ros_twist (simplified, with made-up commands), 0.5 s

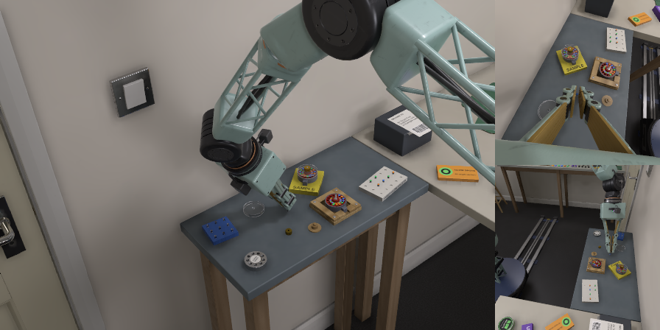R 955 -38 44, 10 -52 -85, -98 -18 0, 8. Camera 70 636 990, 67 -43 -60, -58 -81 -7

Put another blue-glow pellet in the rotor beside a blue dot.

twist: {linear: {x: 0.000, y: 0.001, z: -0.008}, angular: {x: 0.66, y: 0.13, z: 0.00}}
gripper: {position: 0.009}
